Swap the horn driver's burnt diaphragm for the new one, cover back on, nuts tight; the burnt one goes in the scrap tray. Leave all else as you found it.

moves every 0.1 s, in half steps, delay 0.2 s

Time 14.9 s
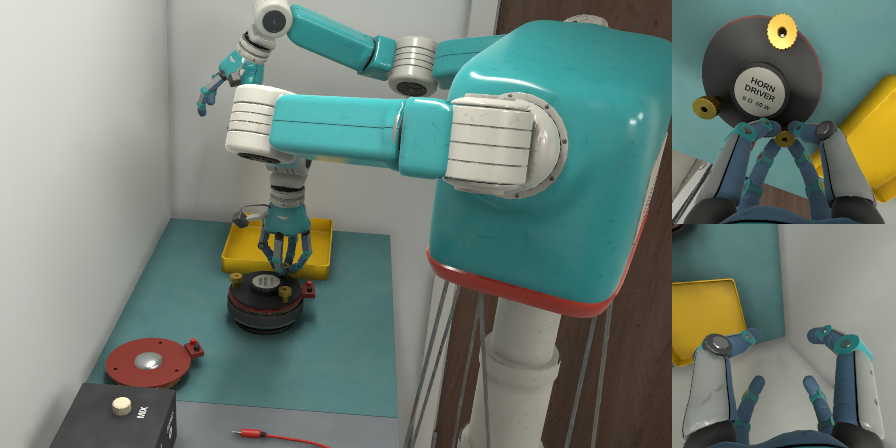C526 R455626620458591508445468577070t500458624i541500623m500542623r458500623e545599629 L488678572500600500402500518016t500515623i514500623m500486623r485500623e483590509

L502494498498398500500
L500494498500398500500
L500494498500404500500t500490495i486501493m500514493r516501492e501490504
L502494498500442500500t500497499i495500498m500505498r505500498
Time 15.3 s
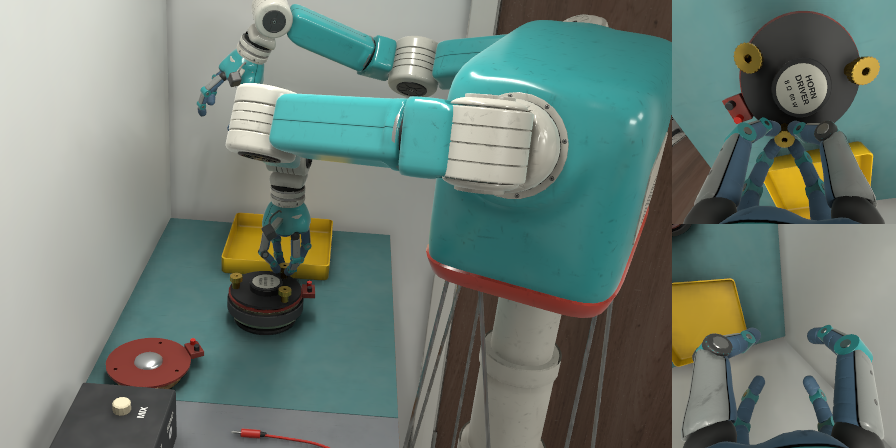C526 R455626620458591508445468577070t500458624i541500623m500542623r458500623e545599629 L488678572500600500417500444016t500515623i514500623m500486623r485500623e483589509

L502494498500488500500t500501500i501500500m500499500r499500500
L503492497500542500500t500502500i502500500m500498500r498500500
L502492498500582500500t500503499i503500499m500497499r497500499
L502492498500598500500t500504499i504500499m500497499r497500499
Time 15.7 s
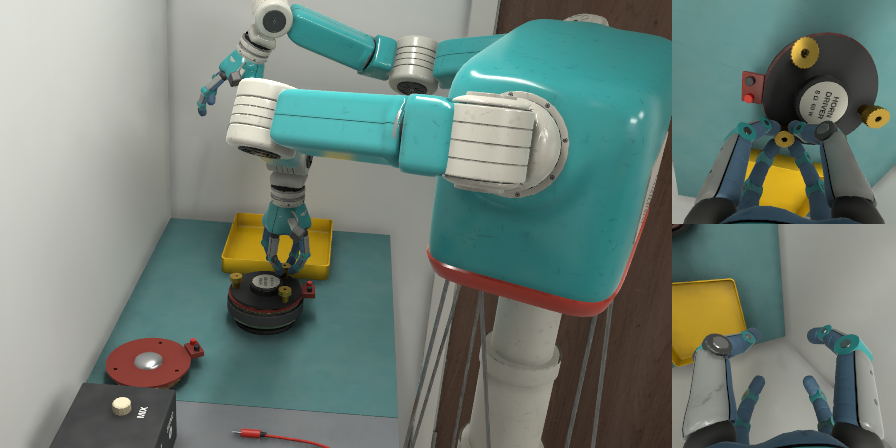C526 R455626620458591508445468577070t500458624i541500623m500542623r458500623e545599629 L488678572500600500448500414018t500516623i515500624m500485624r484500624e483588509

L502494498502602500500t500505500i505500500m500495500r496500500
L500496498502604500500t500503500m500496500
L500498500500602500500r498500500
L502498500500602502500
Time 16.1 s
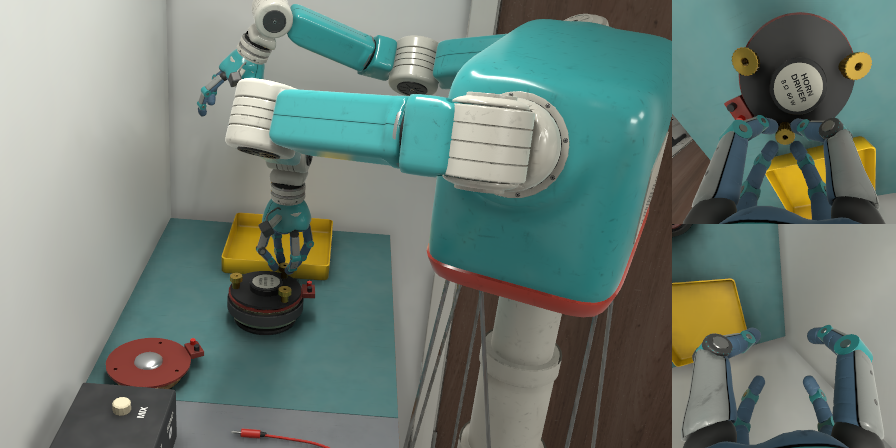C526 R455626620458591508445468577070t500458624i541500623m500542623r458500623e545599629 L488677572500600500409500458024t500519622i518500623m500482623r481500623e483588509

L502498498502602502500
L502498498502604500500t500500501
L500500498500602500500
L502500500500602500500
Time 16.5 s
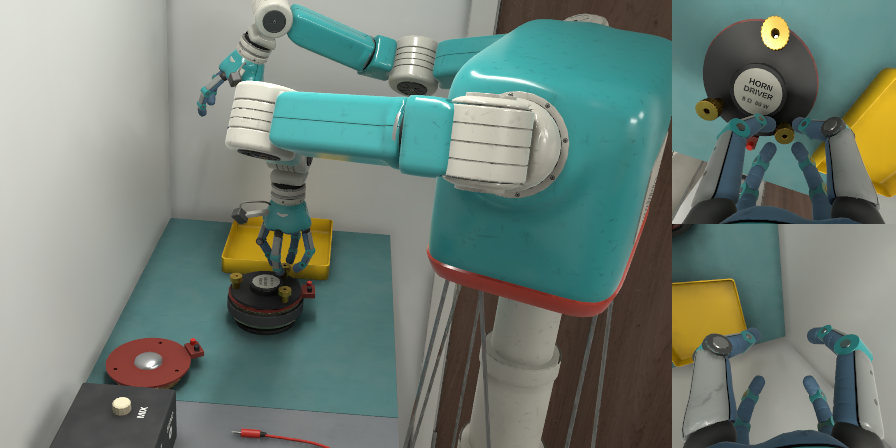C526 R455626620458591508445468577070t500458624i541500623m500542623r458500623e545599629 L488677572500600500410500543030t500521623i521500623m500479623r479500623e483589508

L502500500500596500500t500496500i496500500m500504500r504500500
L502500498502560500500t500494500i495500500r505500500
L502498498i495500500m500505500
L502496498500502500500t500494500i494500500m500505500r505500500
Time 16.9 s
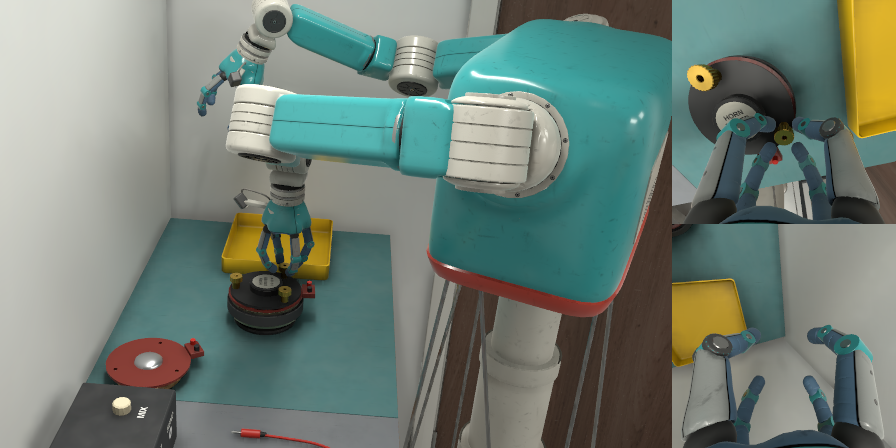C526 R455626620458591508445468577070t500458624i541500623m500542623r458500623e545599629 L488677572500600499464501593029t500521623i521500623m500479623r479500623e483590509

Lt500499499i494500500m500505500r505500500
Lt500500499i499500499m500505500r505500500
L502498498t500495498i494500497m500504498r504500498
L500498498500492500500t500489495i487500493m500510494r511500494
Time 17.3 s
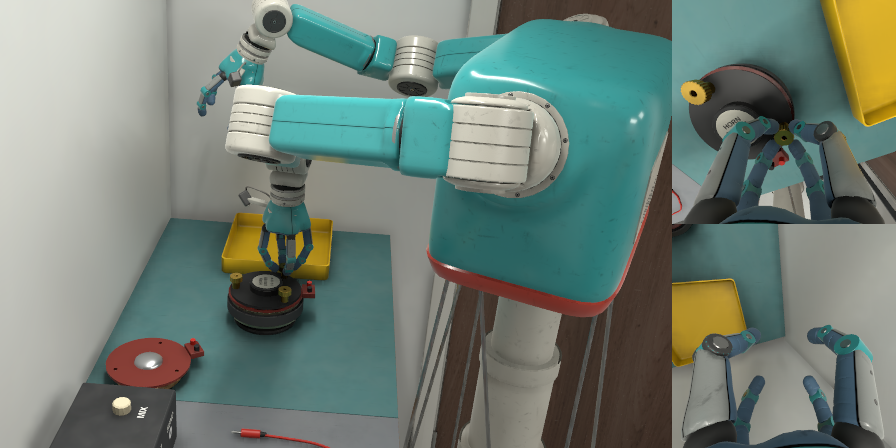C526 R455626620458591508445468577070t500458624i541500623m500542623r458500623e545599629 L488677572500600500472500596020t500517624i517500624m500484623r484500624e483590508

L500498500500456500500t500484493i480500490m500516491r517500490
L502498498500418500500t500487494i484500492m500513493r514500492
L502496498500402500500t500489495
L502496498498398500500
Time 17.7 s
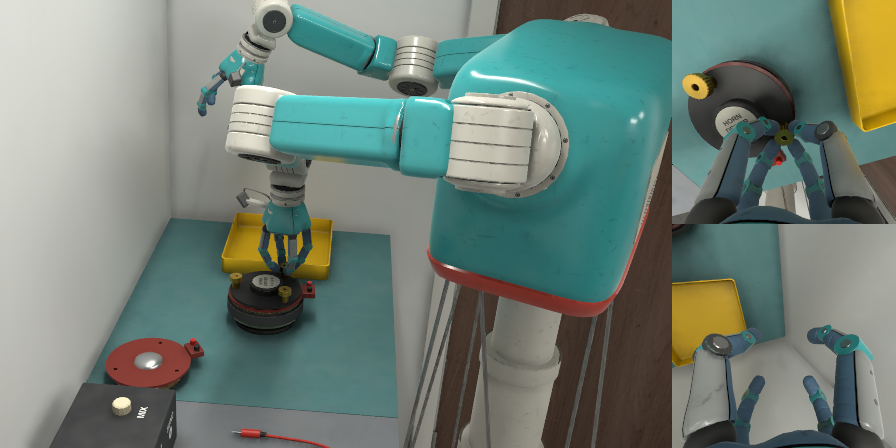C526 R455626620458591508445468577070t500458624i541500623m500542623r458500623e545599629 L488677572500600500459500591017t500515623i515500623m500485623r485500623e483590508

L502496498498396500500t500488494m500514493r515500492
L502496498500398500500
L502496498500398500500t500489495m500513494r514500493
L502496498498398500500e503492507
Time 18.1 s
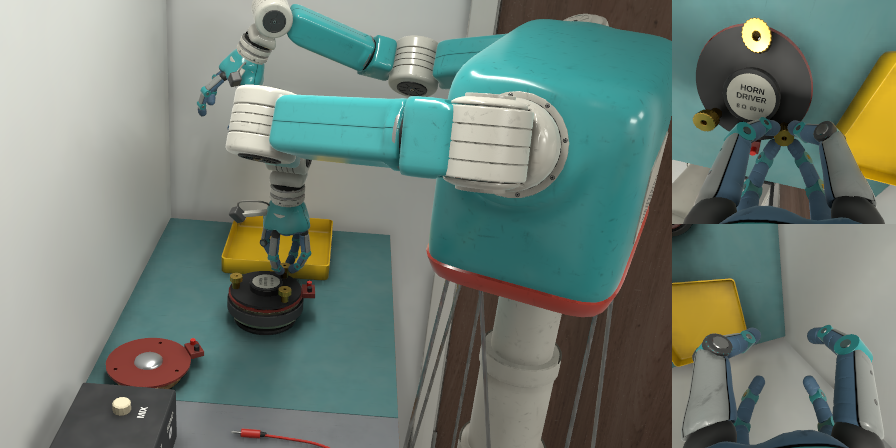C526 R455626620458591508445468577070t500458624i541500623m500542623r458500623e545599629 L488677572500600500407500537017t500515623i515500623m500485623r485500623e483590508

L502496498498398500500
L502496498500398500500i486501493m500513493
L503496497500398500500
L503496497500404500500t500492496i489500495m500510495r511500495
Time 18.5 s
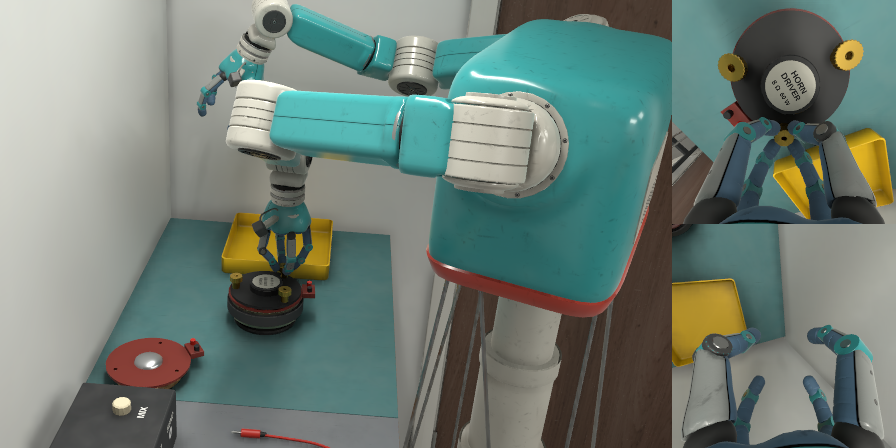C526 R455626620458591508445468577070t500458624i541500623m500542623r458500623e545599629 L488677572500600500408500461017t500515623i515500623m500485623r485500623e483588509

L502498498500442500500t500497499i496500499m500504499r504500499
L502496498500488500500t500501500i501500500m500499500r499500500
L503496497500540500500t500502500i502500500m500498500r498500500
L502496498500582500500t500503499i503500499m500497499r497500499
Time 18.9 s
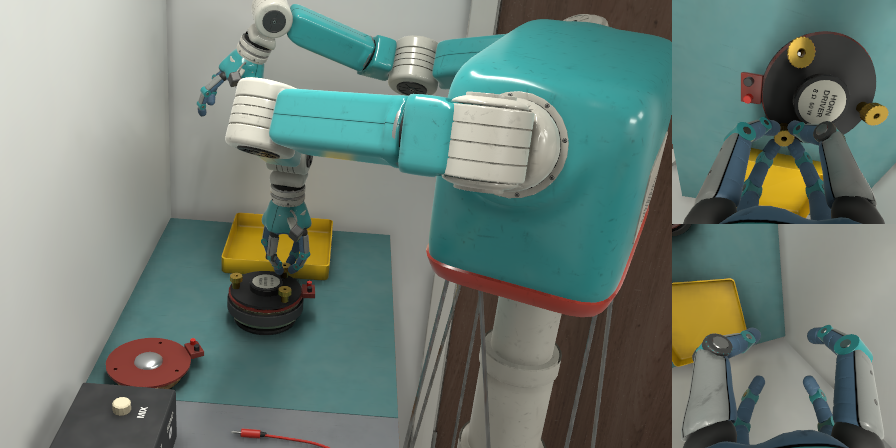C526 R455626620458591508445468577070t500458624i541500623m500542623r458500623e545599629 L488677572500600500449500414017t500515624i515500623m500485623r485500623e483588509

L502494498500598500500t500504499i504500499m500496499r497500499
L502492500500602500500t500505500i505500500m500495500r495500500
L500494500502602500500r496500500
L500496498502602500500t500502500r498500500
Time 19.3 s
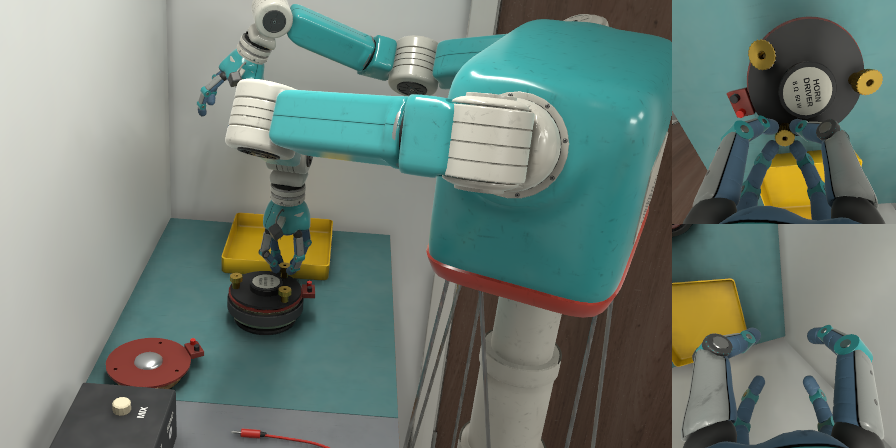C526 R455626620458591508445468577070t500458624i541500623m500542623r458500623e545599629 L488677572500600500419500441022t500518623i517500623m500483623r482500623e483588509

L500498498500602502500m500499500
L502498500500602502500
L502498500502602500500
L502500498502602500500
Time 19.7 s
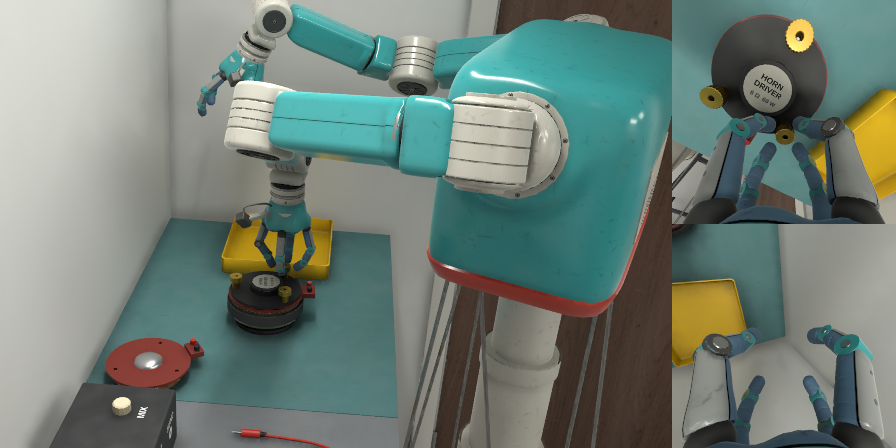C526 R455626620458591508445468577070t500458624i541500623m500542623r458500623e545599629 L488677571500600500403500524030t500522623i521500623m500478623r478500623e483588508

L502500498500602500500
L502500500500596500500t500496500i496500500m500503500r504500500
L502500500500560500500t500495500i495500500m500504500r505500500
L502498498t500495500i495500500m500504500
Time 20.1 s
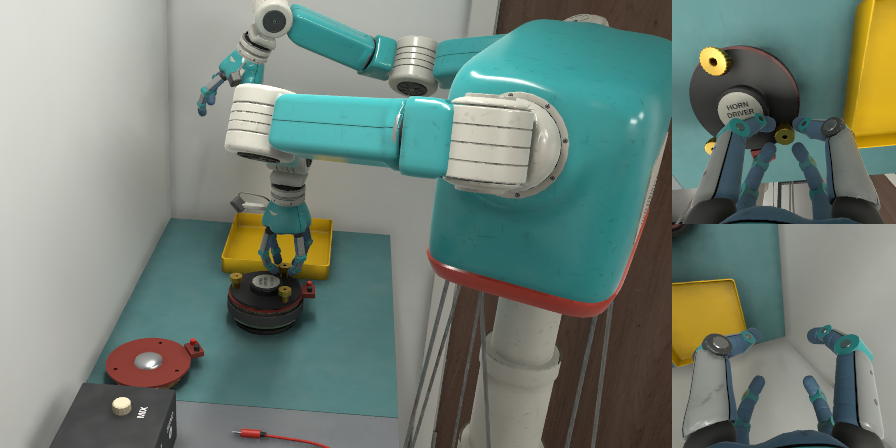C526 R455626620458591508445468577070t500458624i541500623m500542623r458500623e545599629 L488677572500600500440500580031t500522623i521500623m500478623r478500623e483589508

Lt500495500i495500500m500504500r505500500
Lt500495500i495500500m500504500r505500500
Lt500500499i499500500m500504500r505500500
Lt500501499m500505500r501500500
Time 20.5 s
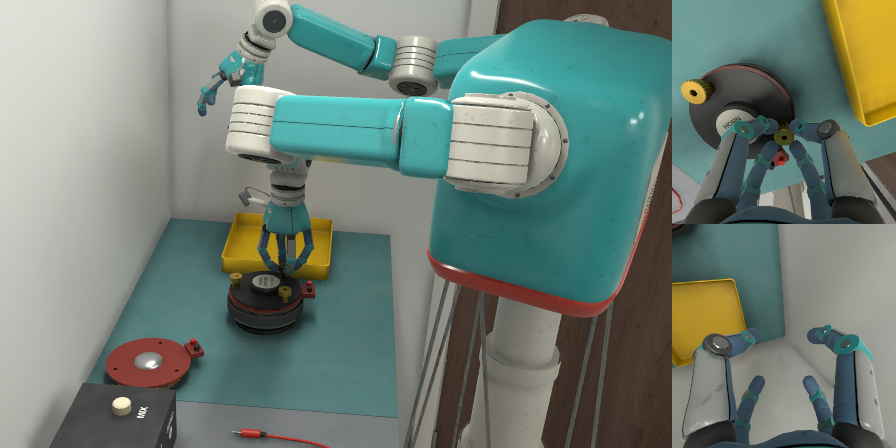C526 R455626620458591508445468577070t500458624i541500623m500542623r458500623e545599629 L488677572500600500472500596022t500517623i517500624m500482623r483500623e483590508

L502498498500494500500t500496498i494500497m500503498r504500498
L500498498500458500500t500490497i487500494m500508496r510500495
L500498500500418500500t500486494i481500490m500514492r517500491
L502496498500400500500t500486494m500515492r517500491
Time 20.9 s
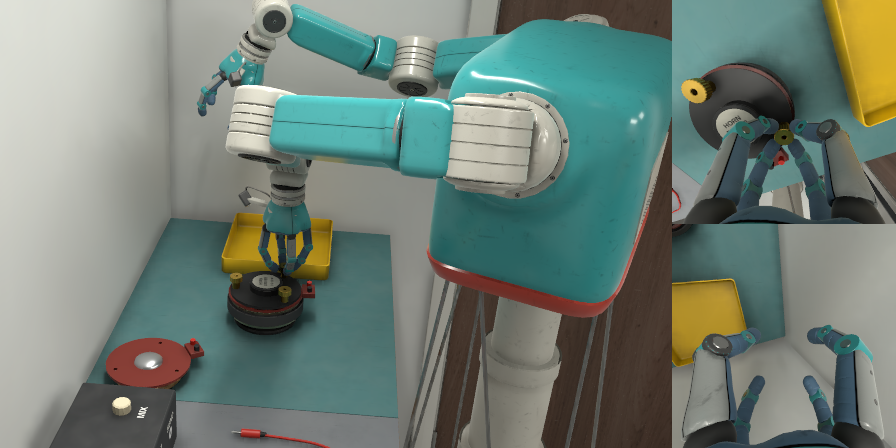C526 R455626620458591508445468577070t500458624i541500623m500542623r458500623e545599629 L488677572500600500470500596019t500518623i517500624m500485623r484500624e483590508

L502496498500398500500t500488494
L502496498500398500500i483500491
L502496498498396500500i484500492m500514493
L502496498498398500500
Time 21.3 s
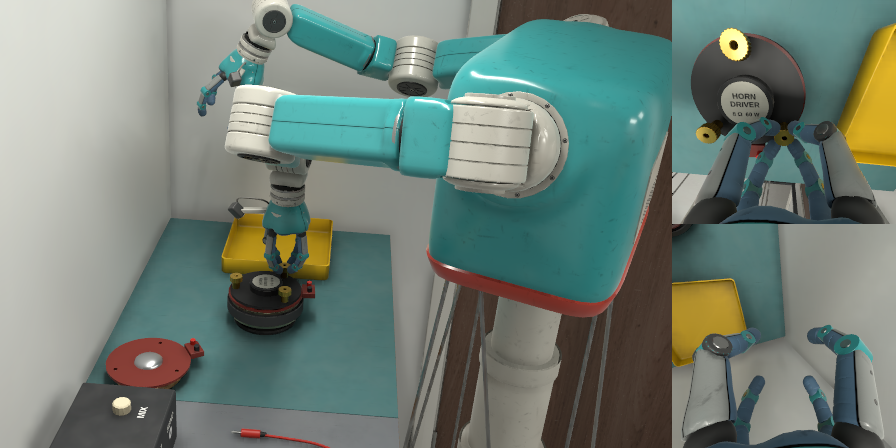C526 R455626620458591508445468577070t500458624i541500623m500542623r458500623e545599629 L488677572500600500416500555016t500515623i515500623m500485622r485500623e483590508

L502496498500398500500r516500492e501492504
L502496498500396500500
L502496498498396500500t500489495
L502496498498396500500
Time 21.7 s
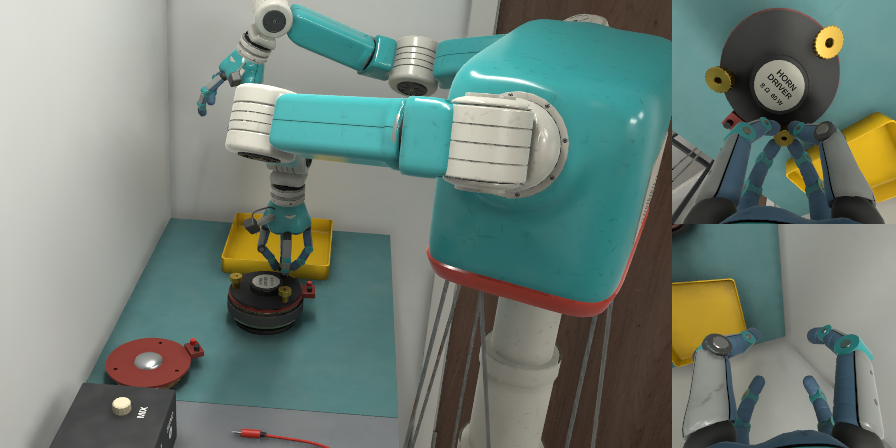C526 R455626620458591508445468577070t500458624i541500623m500542623r458500623e545599629 L488677572500600500402500480016t500515623i515500623m500485623r485500623e483589509

L503496497500406500500t500492496i488500495m500510495r512500494
L503496497500442500500t500497498i496500498m500504498r504500498
L502496498500488500500t500501500i501500500m500499500r499500500
L502496498500542500500t500502500i502500500m500498500r498500500
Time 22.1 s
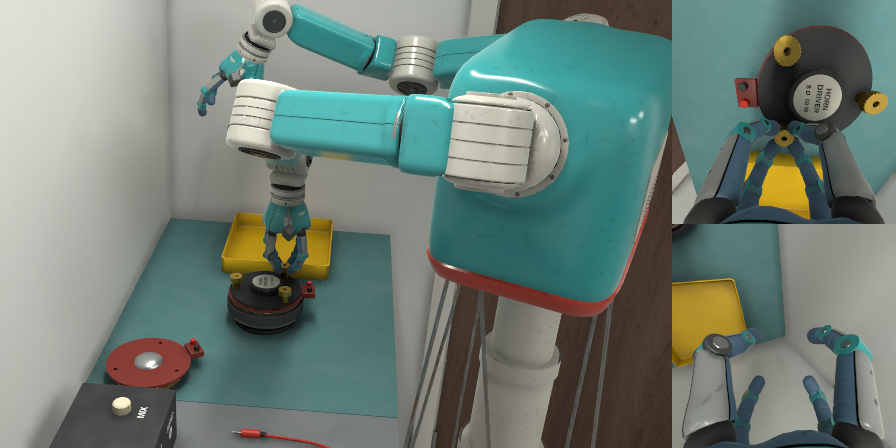C526 R455626621458591508445468577070t500458624i541500623m500542623r458500623e545599629 L488677572500600500443500418017t500515623i515500623m500485623r485500623e483588509

L502494498500582500500t500503500i503500500m500497500r497500500
L502494498502598500500t500504500i504500500m500496500r496500500
L502494498502602500500t500504500i505500500m500495500r495500499
L500496498500604500500t500503500m500497500r497500500
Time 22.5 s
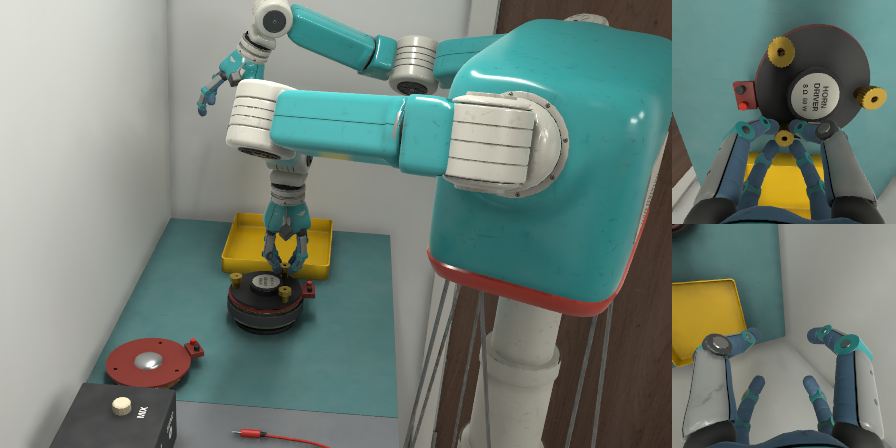C526 R455626620458591508445468577070t500458624i541500623m500542623r458500623e545599629 L488677572500600500432500427021t500517623i517500624m500483623r483500624e483588509

L500496500500602500500r498500500
L502496500500602500500
L502498498502602500500
L502500498502602500500
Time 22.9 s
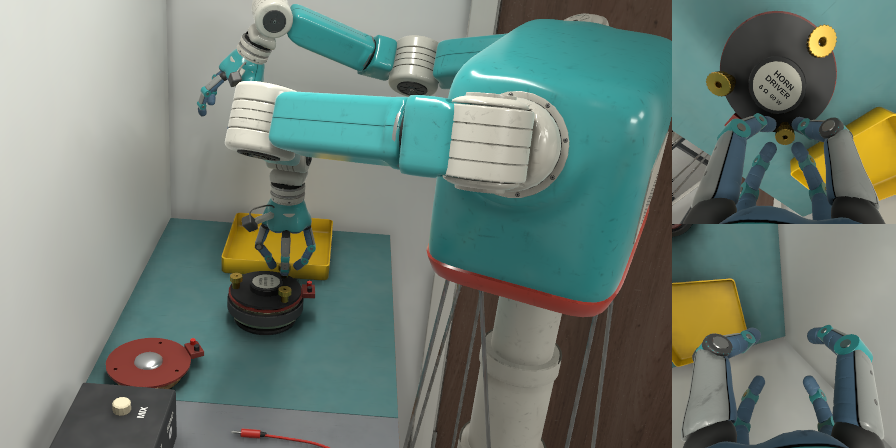C526 R455626620458591508445468577070t500458624i541500623m500542623r458500623e545599629 L488676572500600500400500505029t500521623i521500624m500479623r478500623e483589508

L500500498502602502500
L502500500500602502500
L502500500500594500500t500495500i495500500m500504501r505500500
L502498500500558500500t500494500i494500500m500504501
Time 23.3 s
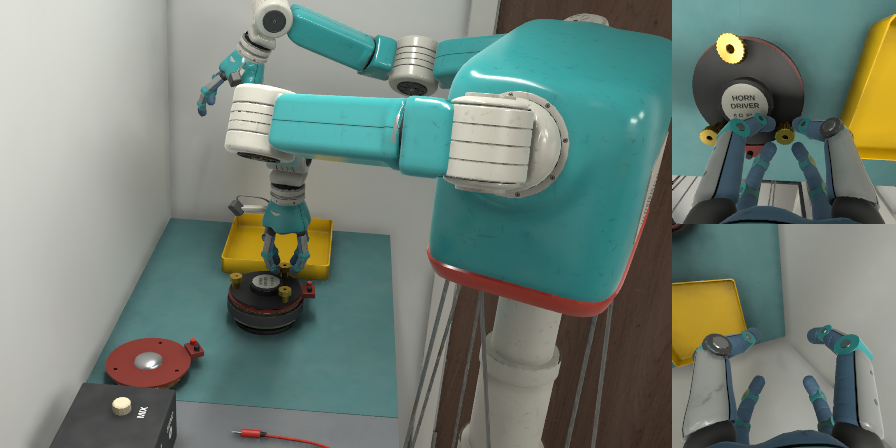C526 R455626620458591508445468577070t500458624i541500623m500542623r458500623e545599629 L488677572500600500433500574029t500521623i522500624m500479623r478500623e483589508

L500498498m500505500r506500500
Lt500494499i494500499m500506499r506500499
Lt500499499i494500499m500507499r506500499
Li499500500r501500500
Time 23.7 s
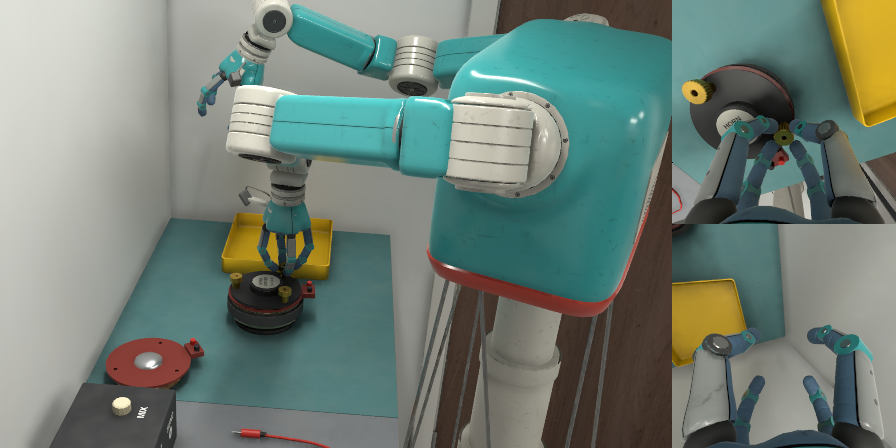C526 R455626620458591508445468577070t500458624i541500623m500542623r458500623e545599629 L488677572500600500472500596022t500517624i517500624m500482624r482500624e483590508

Lt500495498i494500497m500505497r506500497
Lt500490496i488500494m500510494r511500494
Lt500487494i484500491m500514492r516500491
hold
L502498498
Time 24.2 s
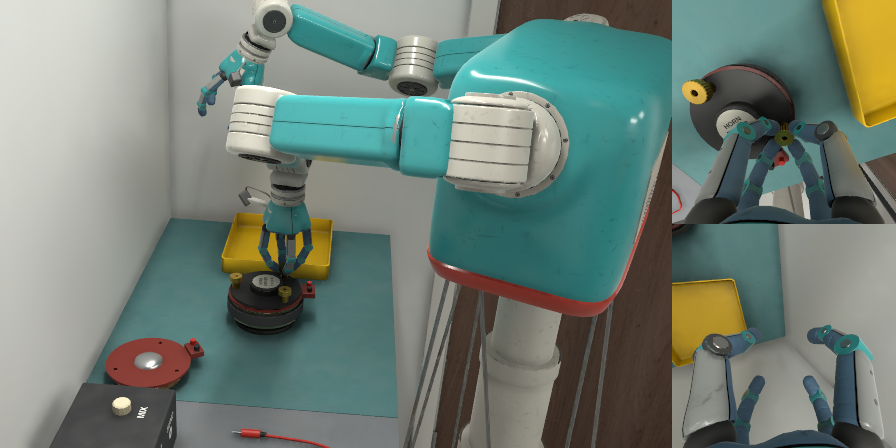C526 R455626620458591508445468577070t500458624i541500623m500542623r458500623e545599629 L488677572500600500472500596017t500516623i515500623m500485623r485500623e483590508

hold
hold
L502498498500458500500
L502498498500414500500
L502496498500400500500
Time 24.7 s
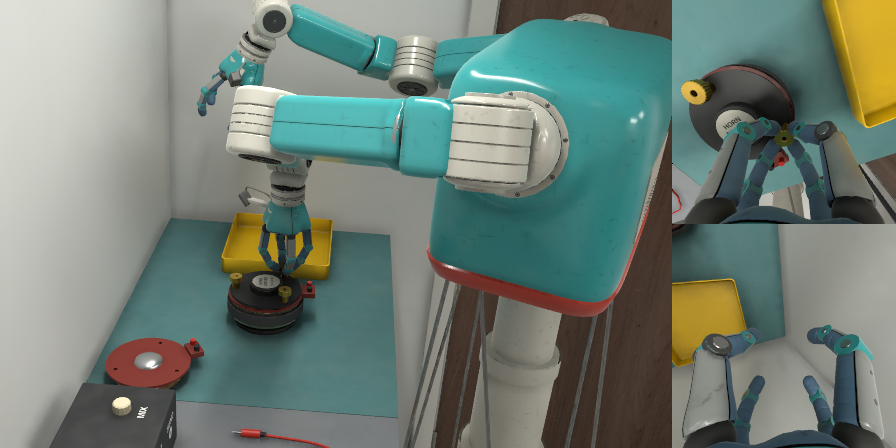C526 R455626620458591508445468577070t500458624i541500623m500542623r458500623e545599629 L488677572500600500468500595016t500515623i515500623m500485623r485500623e483590508

L502496498500398500500
L502498498500398500500
L502498498500398500500e501494504
L502496498500398500500
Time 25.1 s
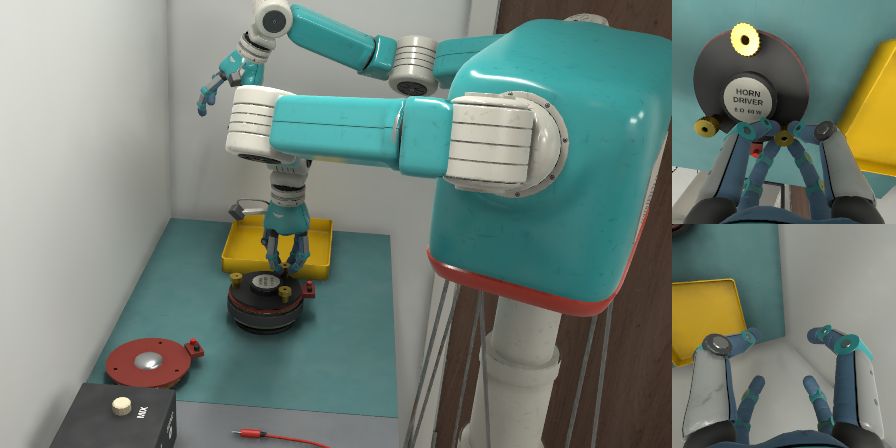C526 R455626620458591508445468577070t500458624i541500623m500542623r458500623e545599629 L488677572500600500411500546016t500515623i515500623m500485623r485500623e483590508

L502496498500398498500
L502498498500396498500
L502498498498396500500
L502496498498396500500
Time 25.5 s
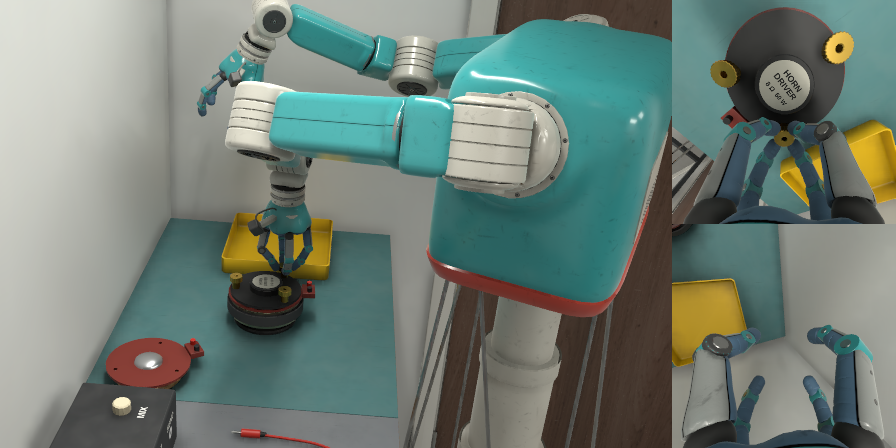C526 R455626620458591508445468577070t500458624i541500623m500542623r458500623e545599629 L488677572500600500404500471016t500515623i515500623m500485623r485500623e483589509

L502496498500404500500t500492497i489501495m500511495r511501495
L502498498500442500500t500497499i496500499m500504499r504500499
L502498498500490500500t500501500i501500500m500499500r499500500
L502496498500542500500t500502500i502500500m500498500r498500500
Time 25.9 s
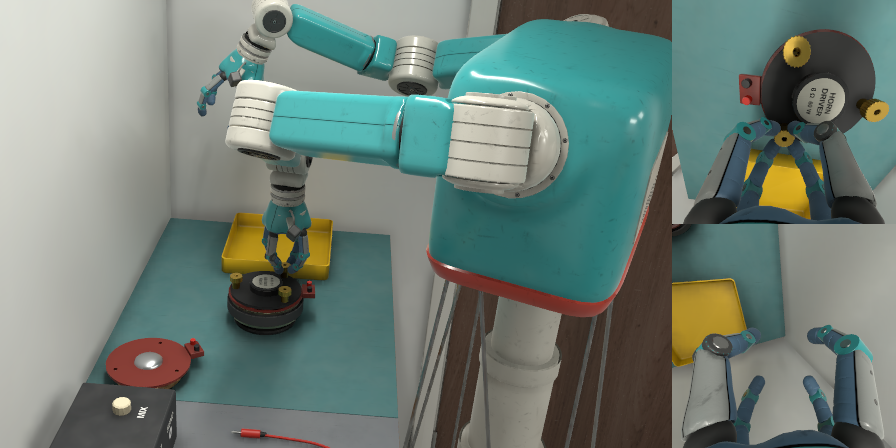C526 R455626620458591508445468577070t500458624i541500623m500542623r458500623e545599629 L488677572500600500447500415017t500515623i515500623m500485623r485500623e483588509

L502496498500582500500t500503499i503500499m500497499r497500499
L500494498500598500500t500504499i504500499m500496499r496500499
L500492498502602500500t500504500i505500500m500495500r496500500
L502494498502604500500
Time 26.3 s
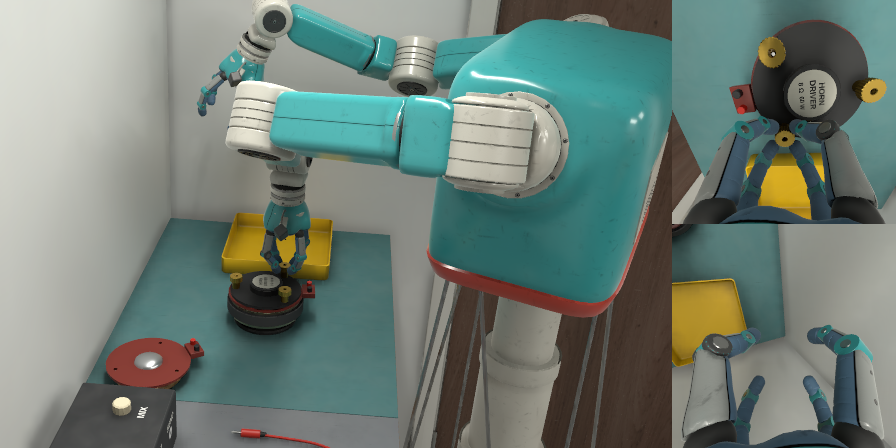C526 R455626620458591508445468577070t500458624i541500623m500542623r458500623e545599629 L488677572500600500419500441022t500518623i517500623m500483623r482500623e483589509

L502498498500602500500
L502498500500602502500
L500496500502602500500
L502498500502602500500
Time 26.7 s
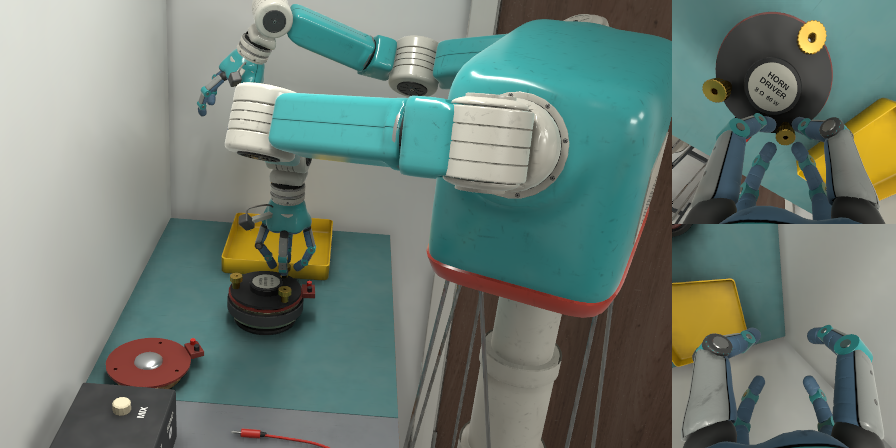C526 R455626620458591508445468577070t500458624i541500623m500542623r458500623e545599629 L488677571500600500401500515029t500521623i521500623m500479623r479500623e483589508

L502500498502602500500
L502500498500604500500
L500500500500596502500t500495500i496500500m500504500r504500500
L502500500502558500500m500505500r505500500
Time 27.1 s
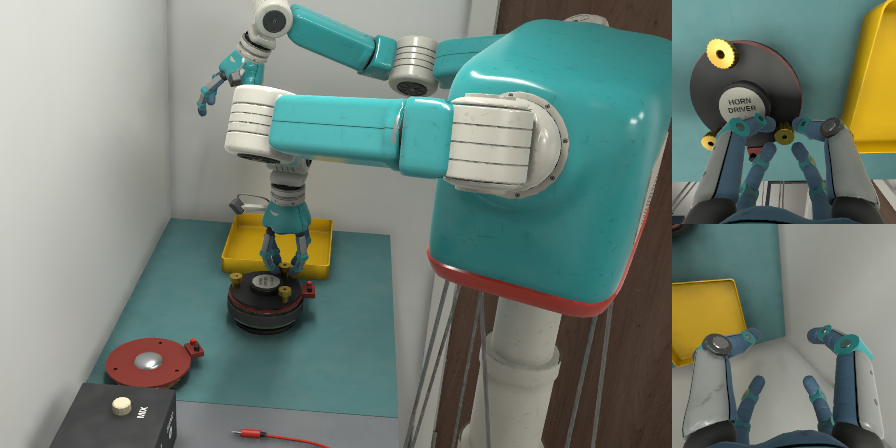C526 R455626620458591508445468577070t500458624i541500623m500542623r458500623e545599629 L488677572500600500440500580030t500521623i521500623m500478623r478500623e483589508

Lt500494500i495500500m500505500r505500500
L500496498500502500500t500494500i495500500m500505500r506500500
Lt500499500i495500500m500505500r505500500
L502498498t500500499i495500500m500505500r501500500
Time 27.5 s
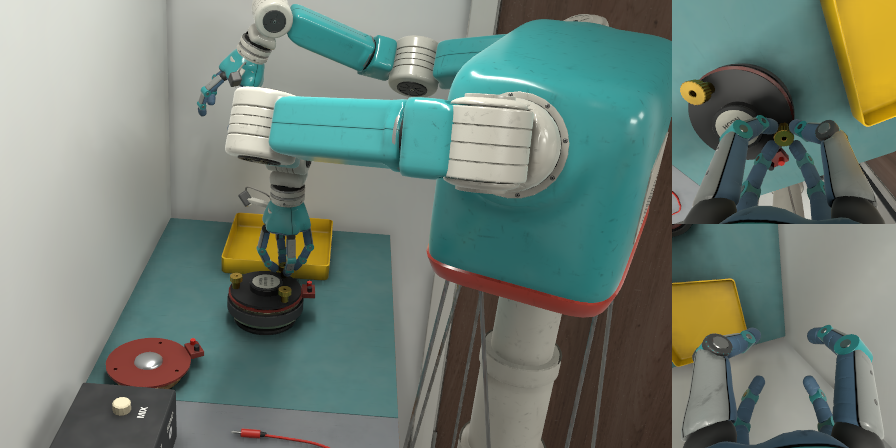C526 R455626620458591508445468577070t500458624i541500623m500542623r458500623e545599629 L488677572500600500472500596021t500517624i518500623m500482623r483500623e483590508

Lt500495498i496500498m500504498r505500498
Lt500490496i491500495m500509495r510500495
Lt500486494i486500492m500514492r516500492
L502498498500476500500i485500492m500514492r516500491
L502496498500436500500
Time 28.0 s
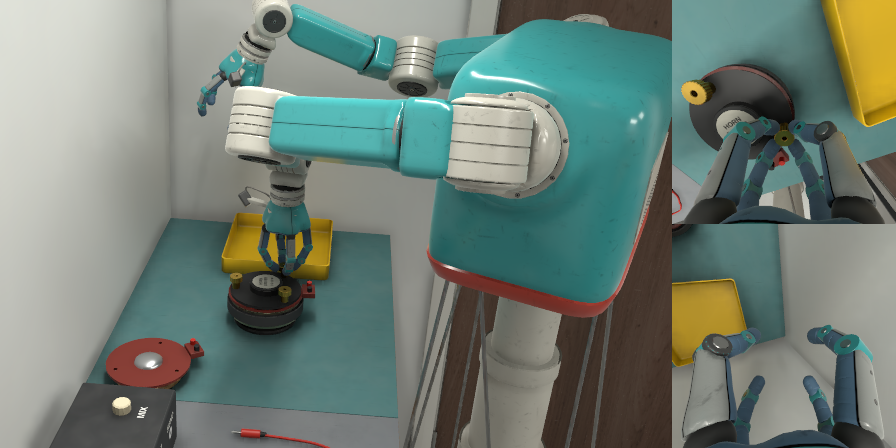C526 R455626620458591508445468577070t500458624i541500623m500542623r458500623e545599629 L488677572500600500472500596018t500516624i516500623m500485623r484500624e483590508

L502496498500408500500r515500492
L502496498498400500500
L502496498498398500500
L502496498500396500500e501492504
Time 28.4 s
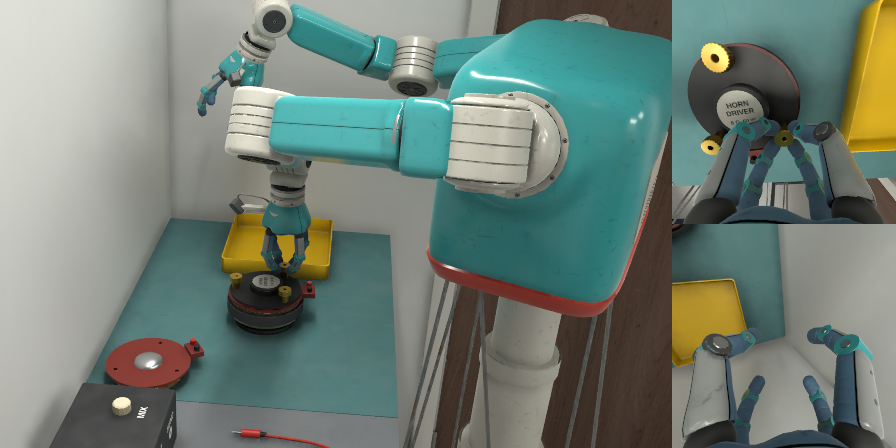C526 R455626620458591508445468577070t500458624i541500623m500542623r458500623e545599629 L488677572500600500429500570017t500515624i515500623m500485623r485500623e483590508

L502496498500396500500
L502496498498398500500
L502496498498398500500
L503496497500396500500
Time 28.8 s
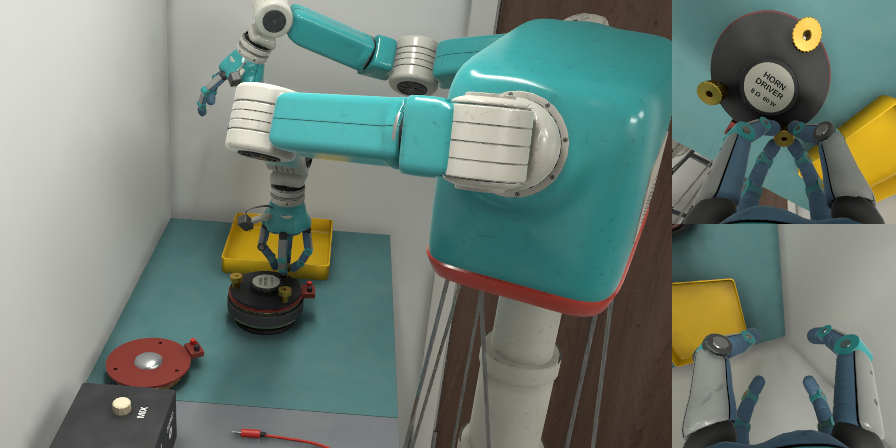C526 R455626620458591508445468577070t500458624i541500623m500542623r458500623e545599629 L488677572500600500400500499017t500515624i515500623m500485623r485500623e483589509

L503496497500398500500
L502496498500398500500
L502496498500420500500t500494498i493500497m500507497r508500497
L502496498500464500500t500501500i499500500m500501500r501500500
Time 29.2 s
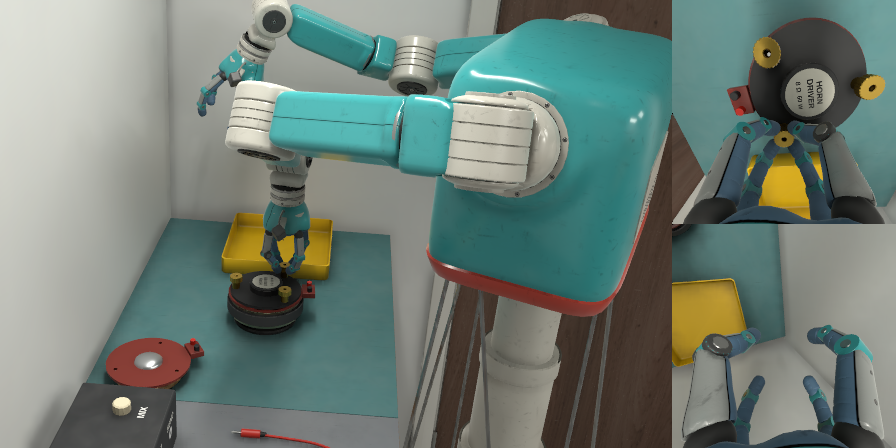C526 R455626620458591508445468577070t500458624i541500623m500542623r458500623e545599629 L488677572500600500430500429017t500515624i515500623m500485623r485500623e483589509

L502496498500516500500t500502500i502500500m500499500r499500500
L502496498500564500500t500503500i503500500m500498500r497500500
L502494498500592500500t500503499i504500499m500497499r497500499
L500494498500602500500t500505499i505500499m500495499r495500499
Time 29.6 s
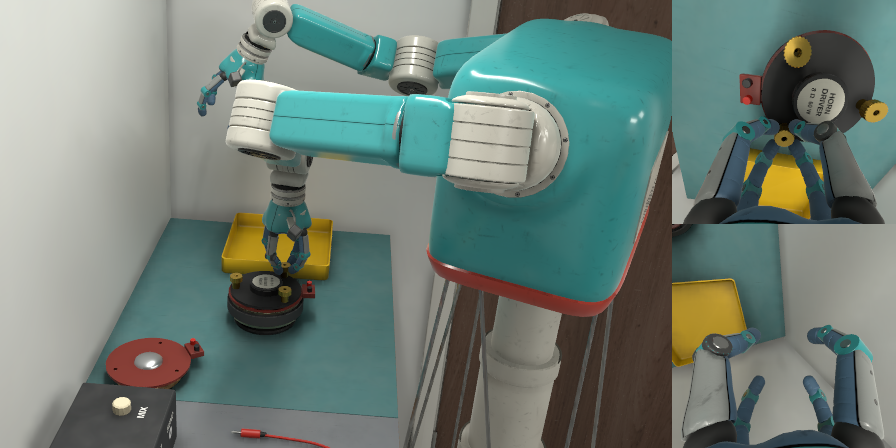C526 R455626620458591508445468577070t500458624i541500623m500542623r458500623e545599629 L488677572500600500438500421020t500517624i517500623m500483623r483500624e483588509

L500494498500602500500i504500500m500496500
L500496498502602500500r497500500
L502496500502602500500t500501500
L502496500500602500500
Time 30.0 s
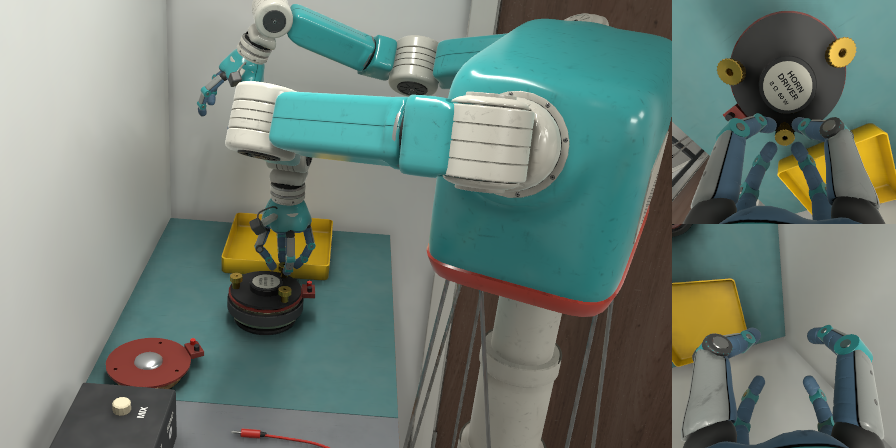C526 R455626620458591508445468577070t500458624i541500623m500542623r458500623e545599629 L488676572500600500401500486029t500522623i521500622m500479623r479500623e483589509

L502498498500602500500
L502500498502602500500
L502500500502602500500
L502500500502602502500
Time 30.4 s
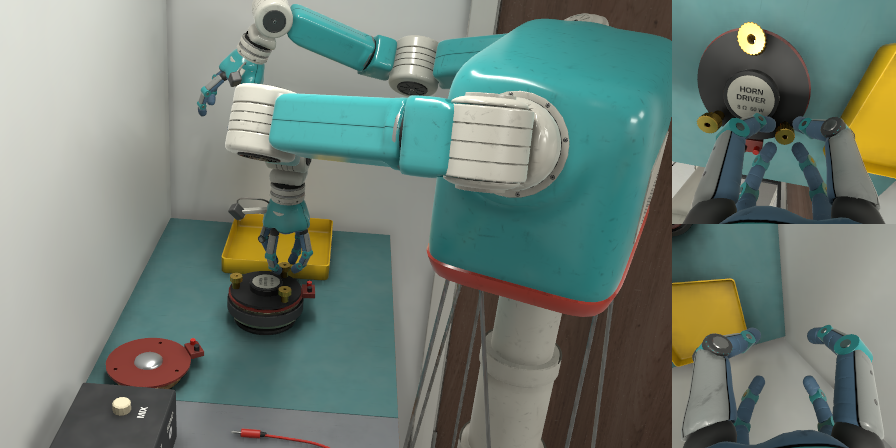C526 R455626620458591508445468577070t500458624i541500623m500542623r458500623e545599629 L488677572500600500420500559030t500522623i521500623m500479623r478500623e483589508

L502500498500578502500t500495500i496500500m500505500r505500500
L500500498500538500500
Lt500495500i496500500
Lt500495500i495500500m500505500r505500500
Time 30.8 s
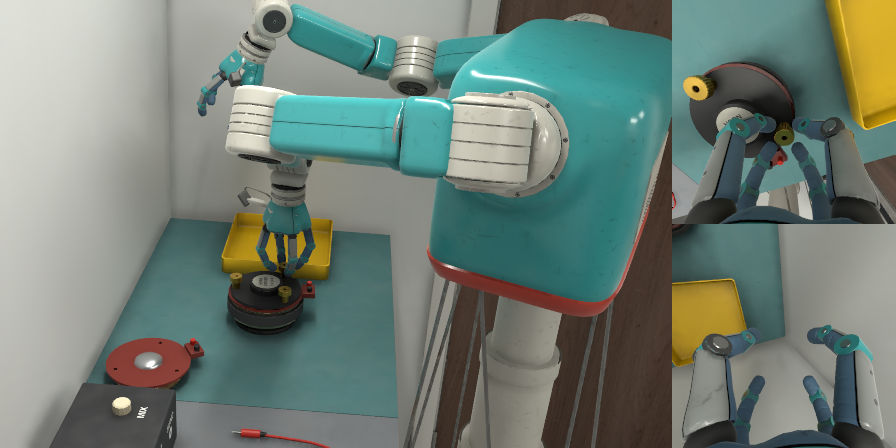C526 R455626620458591508445468577070t500458624i541500623m500542623r458500623e545599629 L488677572500600500471500596026t500520623i520500623m500480623r480500623e483590508

Lt500495500m500505500r505500500
Lt500500499i495500500m500505500r505500500
L502496498t500497499i498500499m500503499r503500499
L502498498500476500500t500493496i492500496m500509495r508500495
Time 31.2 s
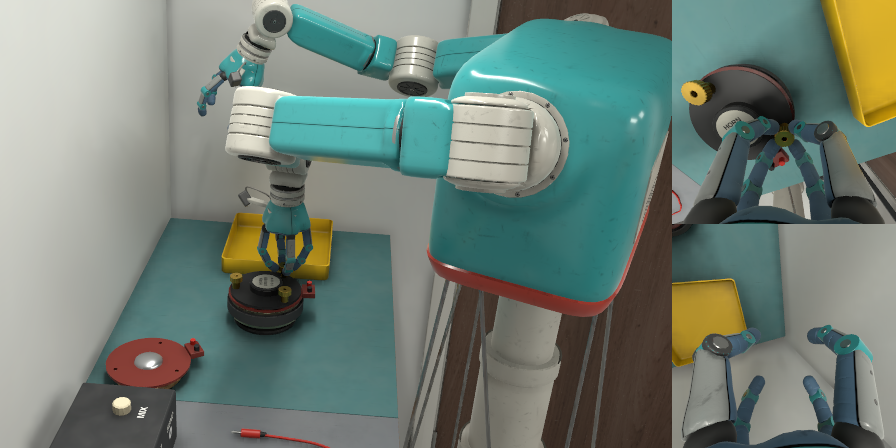C526 R455626620458591508445468577070t500458624i541500623m500542623r458500623e545599629 L488677572500600500472500596019t500516624i516500623m500484624r484500624e483590508

L502498500500436500500t500489495i487500493m500513492r513500492
L502498498500408500500t500488494i485500492m500515491r515500491
L502496498500398500500r514500493
L502496498498398500500m500514493
